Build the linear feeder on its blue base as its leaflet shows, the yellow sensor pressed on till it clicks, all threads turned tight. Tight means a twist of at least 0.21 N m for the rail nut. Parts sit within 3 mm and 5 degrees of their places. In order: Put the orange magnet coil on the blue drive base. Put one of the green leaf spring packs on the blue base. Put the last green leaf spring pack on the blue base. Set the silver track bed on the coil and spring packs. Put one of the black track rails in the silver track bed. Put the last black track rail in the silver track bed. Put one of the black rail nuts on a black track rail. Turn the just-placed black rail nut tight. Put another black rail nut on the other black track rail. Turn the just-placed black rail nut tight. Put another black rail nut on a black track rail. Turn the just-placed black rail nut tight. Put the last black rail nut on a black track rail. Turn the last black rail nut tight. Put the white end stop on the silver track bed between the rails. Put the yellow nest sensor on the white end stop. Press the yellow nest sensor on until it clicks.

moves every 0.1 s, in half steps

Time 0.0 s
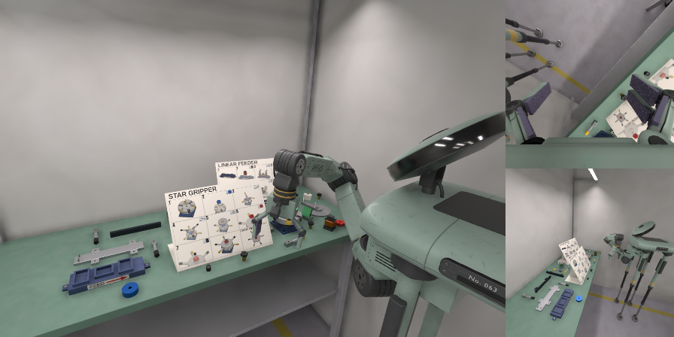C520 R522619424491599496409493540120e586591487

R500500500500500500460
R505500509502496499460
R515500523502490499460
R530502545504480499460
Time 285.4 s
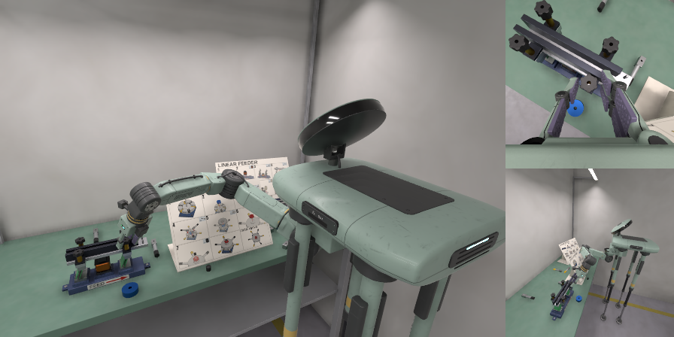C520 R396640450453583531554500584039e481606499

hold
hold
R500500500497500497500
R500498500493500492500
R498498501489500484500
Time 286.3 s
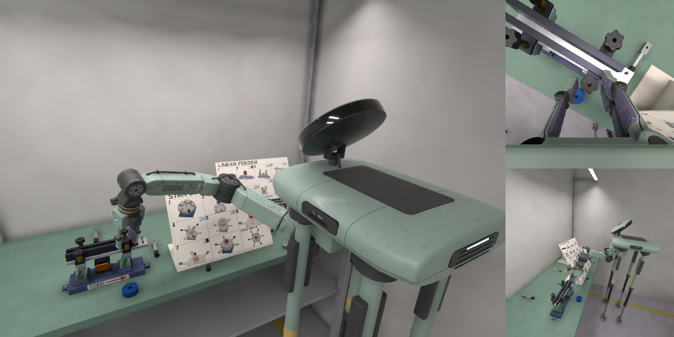C520 R395639450476596516554500584039e477609493

R497496503477500463500
R497496503481500470500
R498498501486500479500
R498500501493500490500
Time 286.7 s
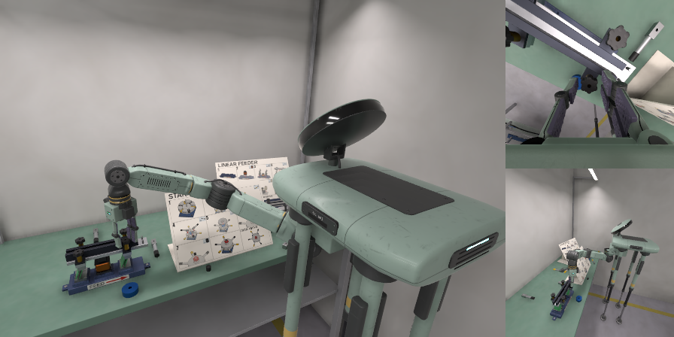C520 R394639450499600501554500584039e473610483

hold
hold
hold
R500500500500500500461
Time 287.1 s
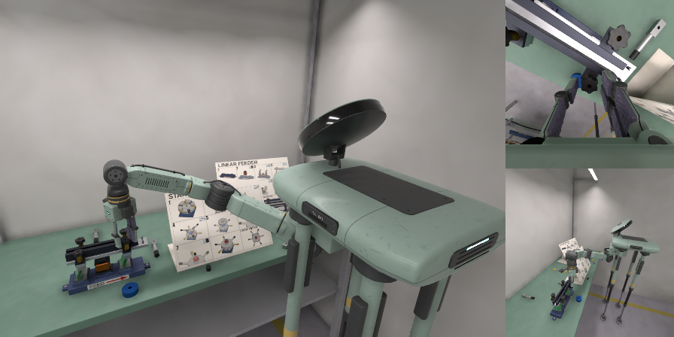C520 R394639450500600500554500584039e472610482

R500500500
hold
hold
hold
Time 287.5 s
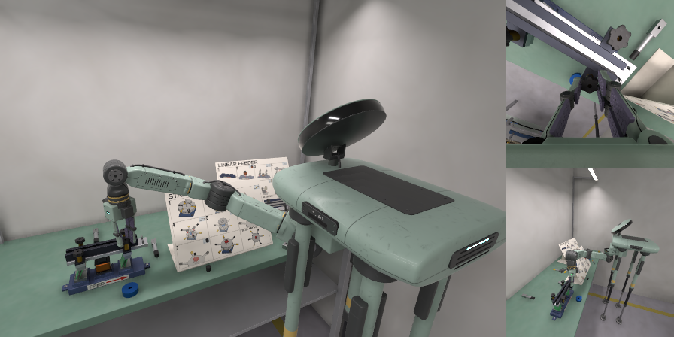C520 R394639450500600500554500584026e472610482

hold
hold
hold
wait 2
R501502502500546500500
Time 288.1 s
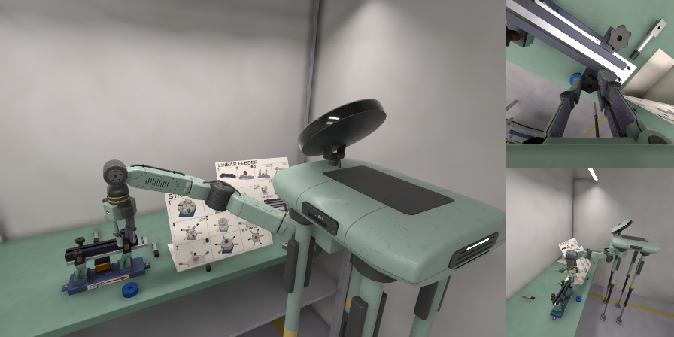C520 R394639450500600500557500582026e472610482

R501504502500594500500e502498506
R501504502500612500500
R501504502500612500500
R501504502500612500500e501496502
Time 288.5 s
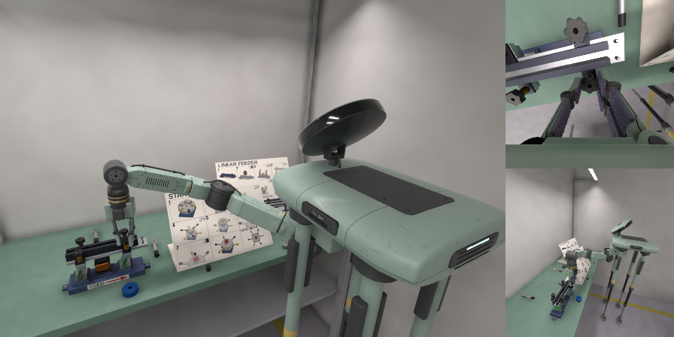C520 R394639450500600500599500515026e472610482

R501504502499612498500
R501504502499614498500
R501504502499614498500e501496502
R501504502499616498500
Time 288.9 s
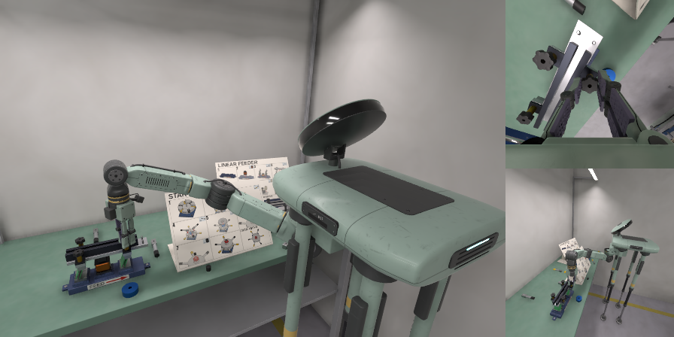C520 R394639450499600499578500437026e473609482

R501504502499614498500
R501502502499614498500
R502502501499614498500e500494500
R502502501499616498500
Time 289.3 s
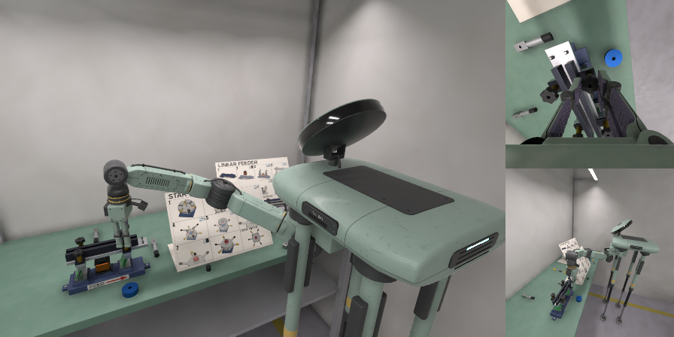C520 R394639450499600500506500400026e473608482

R502502501499612498500
R502502501499614498500e499496498
R502502499499614498500
R502502499499614498500
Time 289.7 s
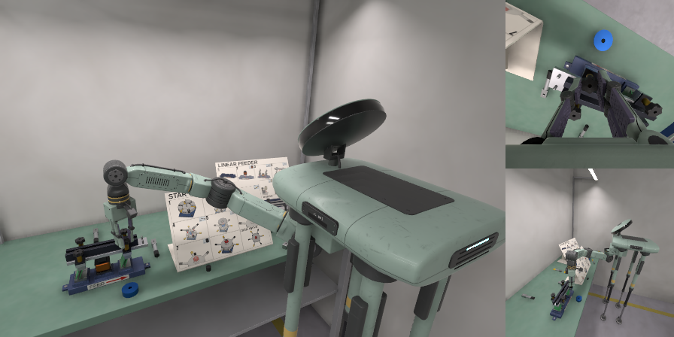C520 R394639450500600500431500428026e473608482

R502502499499616498500e502494499
R502502499499616498500
R502502499499614498500
R500502500500616500500e504496501
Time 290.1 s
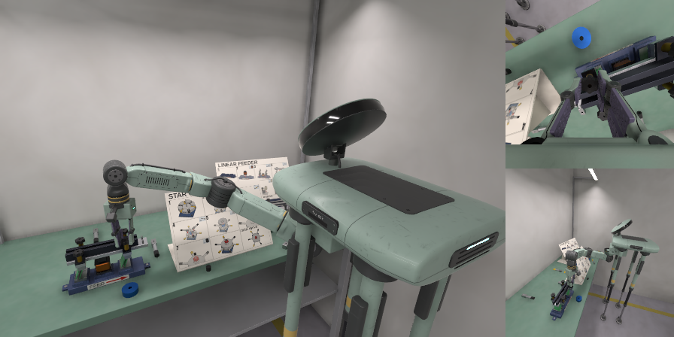C520 R394639450500600500400500503026e474607482

R500502500500616500500
R500502500500614500500
R500502500500606500500e505494503
R500502500500568500500
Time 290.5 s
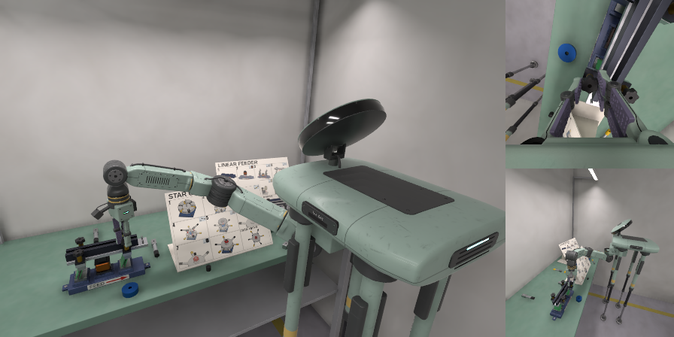C520 R394639450500600500431500573026e474606482

hold
R500502500500504500500
hold
hold
R500502500500500500511
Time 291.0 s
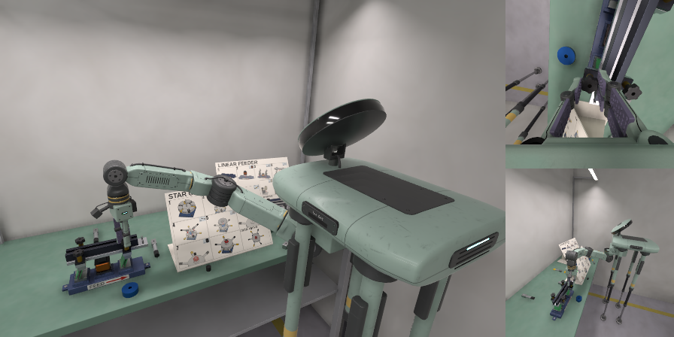C520 R394639450500600500435500576026e474605482

hold
hold
hold
R500500500500490500500
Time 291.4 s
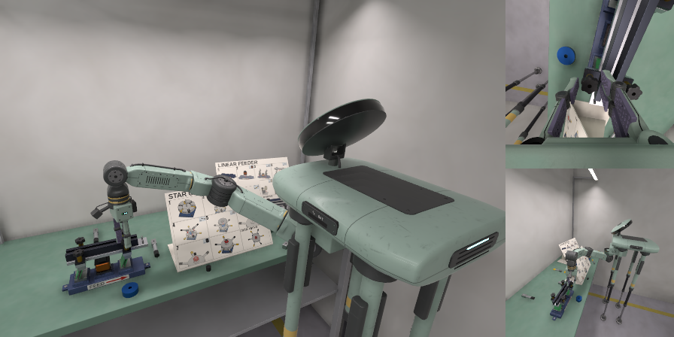C520 R394639450500600500435500576037e474605482

R500500500500450500500
R500500500500408500500
R500500500498388501500e499502502
R500500500500380500500
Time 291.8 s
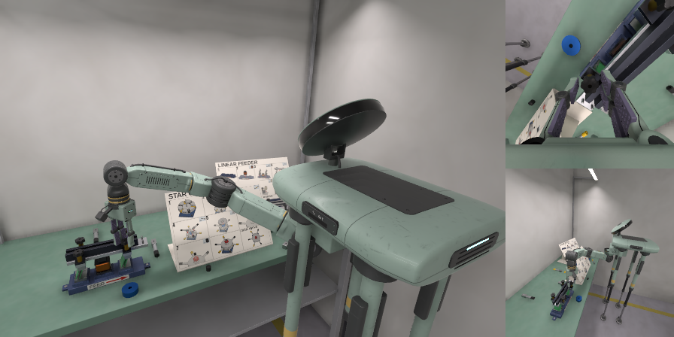C520 R394639450500600500409500540037e474606482

R500498500500380500500
R499500498500380500500e498504499
R500500500500380500500
R500498500500382500500
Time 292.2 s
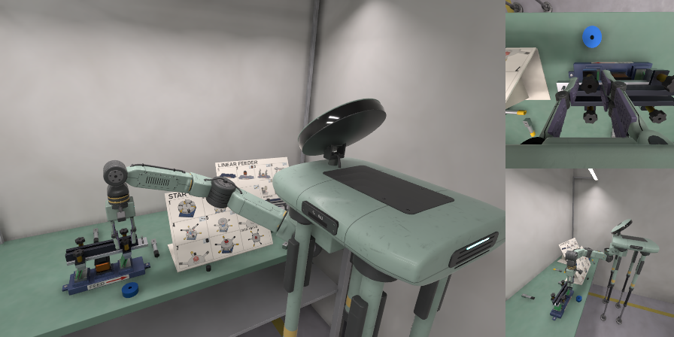C520 R394639450500600500416500445037e473607482

R500500500500382500500e499502498
R500502500500380500500
R501500502500384500500
R500500500500380500500e500502500
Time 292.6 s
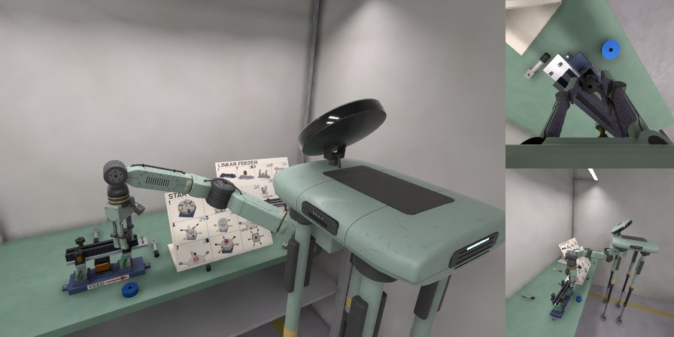C520 R394639450500600500486500401037e473608482

R500500500500380500500
R500498500500382500500
R500500500500380500500
R500500500500380500500e502500499
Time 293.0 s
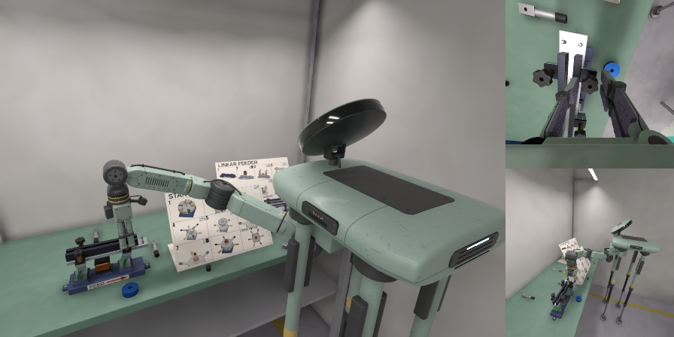C520 R394639450500600500568500426037e473609482

R500500500498380501500
R500500500498380501500
R500500500501380502500e499502504
R499500498501382502500
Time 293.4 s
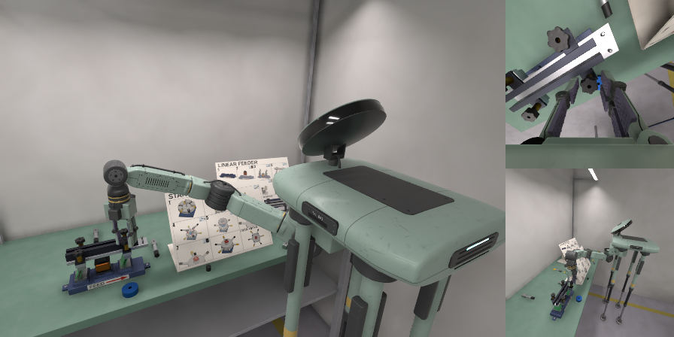C520 R394639450500600500600500504037e473610482

R500498500500380500500
R500500500500384500500e499500498
R500502500500382500500
R500500500500392500463
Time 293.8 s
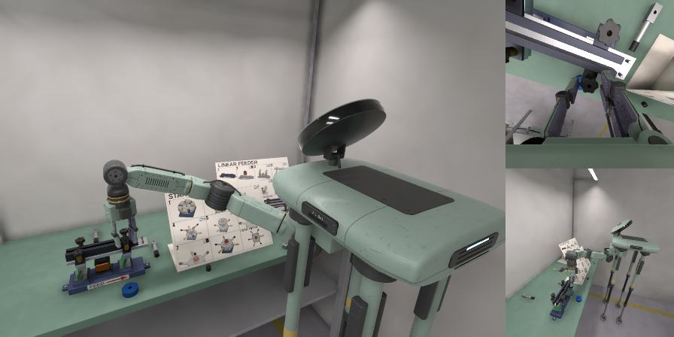C520 R394639450500600500560500580037e472610482

R500500500500430500500
R500500500500474500500
hold
hold
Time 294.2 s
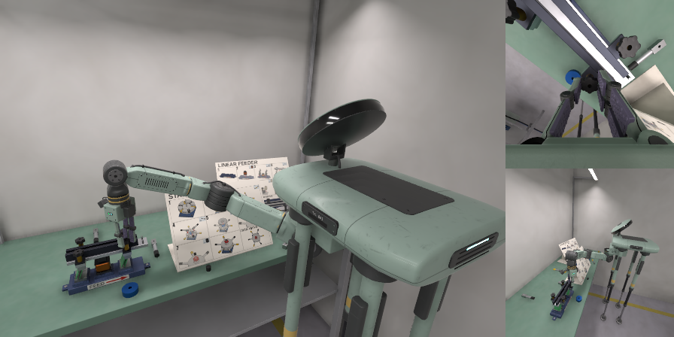C520 R394639450500600500533500594026e472611482

hold
hold
hold
R500500500500548500500e505492503
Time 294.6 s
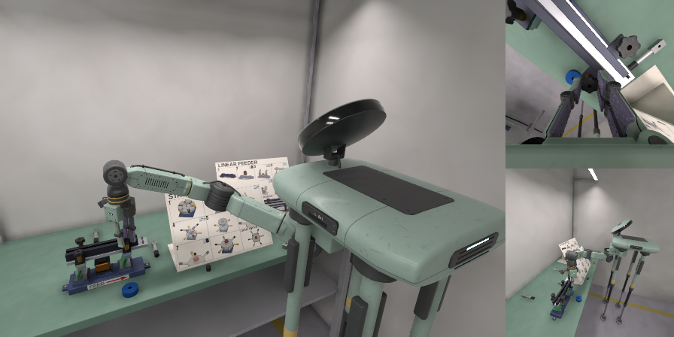C520 R394639450500600500536500593026e472611482

R500500500500598500500
R501500502500618500500
R501500502500620500500
R501500502500618500500e501494502
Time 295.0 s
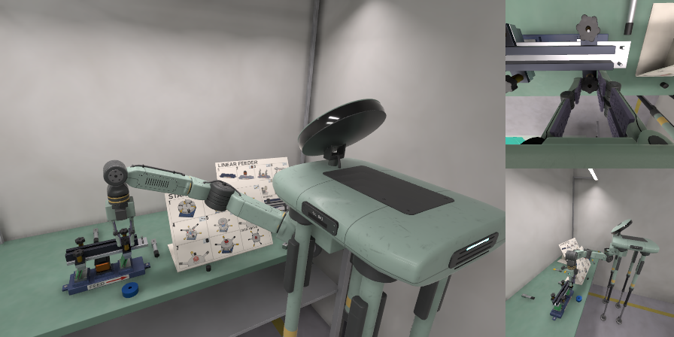C520 R394639450500600500594500534026e472610482

R501500502500618500500
R501500502500618500500
R501500502500618500500e500494500
R501498502499620498500
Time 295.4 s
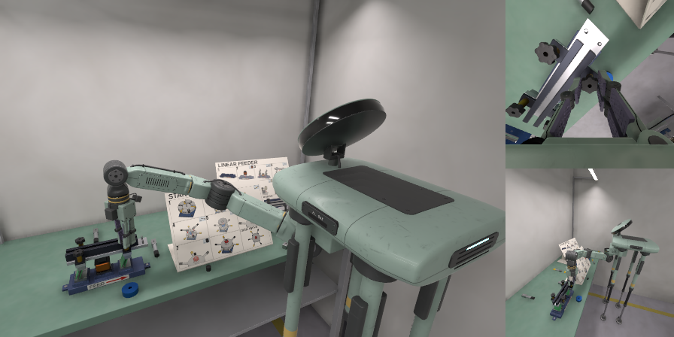C520 R394639450500600500587500450026e473609482

R501498502499618498500
R502498501500618500500e501494502
R502498501499622498500
R502498501499620498500
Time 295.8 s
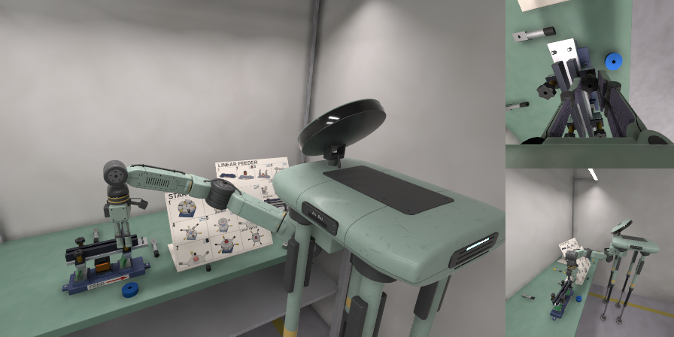C520 R394639450500600500517500401026e473609482

R502498501499620498500e501492498
R502498501499618498500
R502498501499618498500
R502498499499618498500e501494498
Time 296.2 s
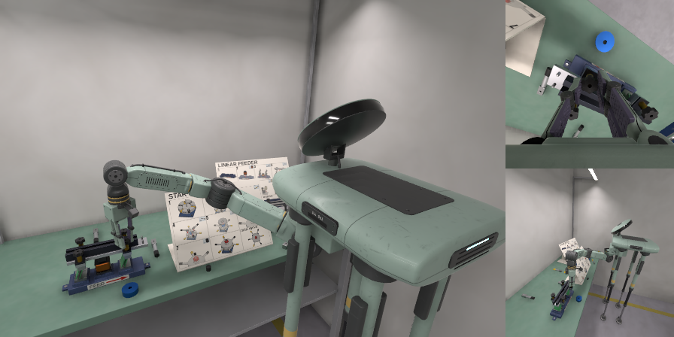C520 R394639450500600500436500423026e473608482

R502498499499618498500
R502498499500620500500
R502498499500620500500e504494499
R502498499499618498500
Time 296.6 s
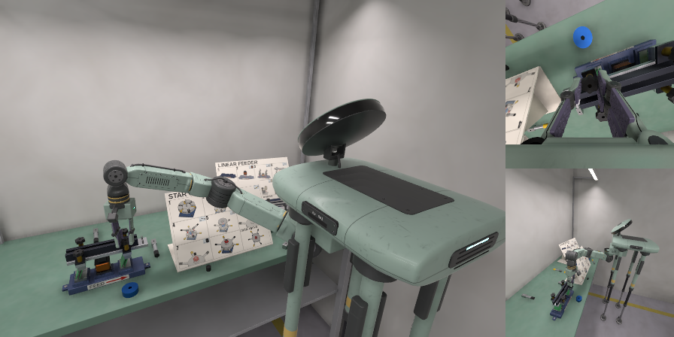C520 R394639450500600500400500500026e474607482

R500498500500620500500
R500498500500618500500e504490501
R500498500500614500500
R500498500500570500500
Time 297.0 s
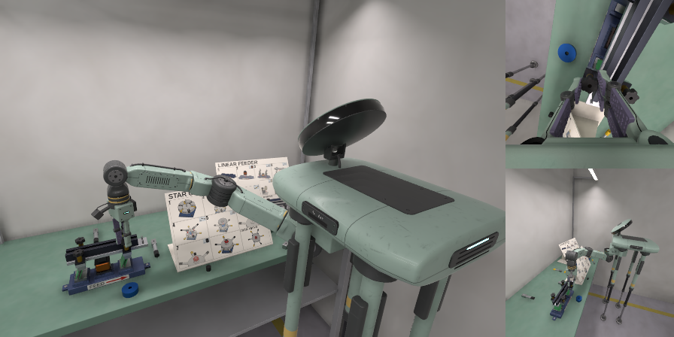C520 R394639450500600500431500572026e474605482

R500498500500524500500
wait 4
R500496500
hold
hold
R500496500500500500511
hold
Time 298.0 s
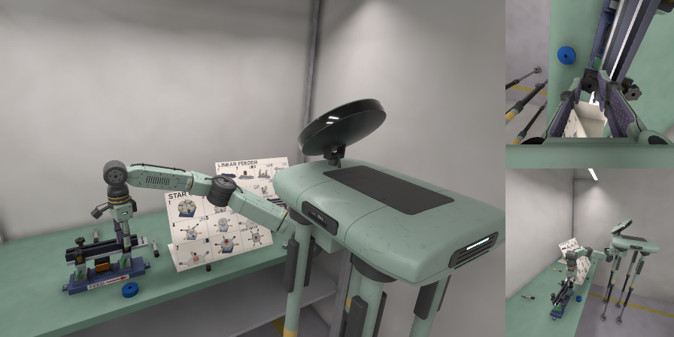C520 R394639450500600500434500575026e474606482

hold
hold
hold
hold
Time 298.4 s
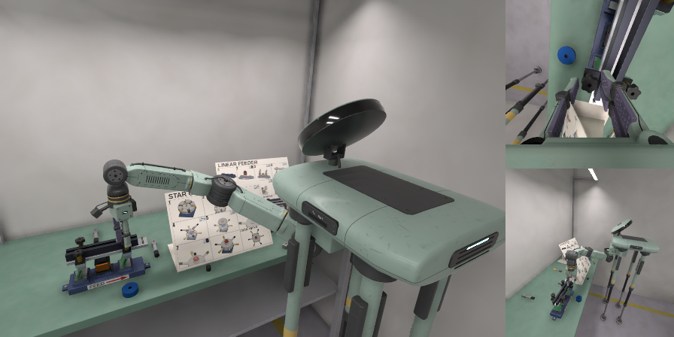C520 R394639450500600500434500575037e474605482

R500500500500474500500
R500500500500428500500
R500500500500396500500e500502500
R500502500500384500500
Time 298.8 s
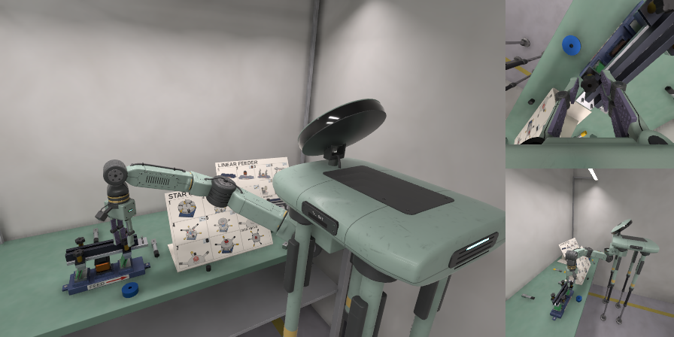C520 R394639450500600500404500529037e474606482

R500500500500382500500
R500500500500380500500e498504501
R500500500500382500500
R501500502500384500500
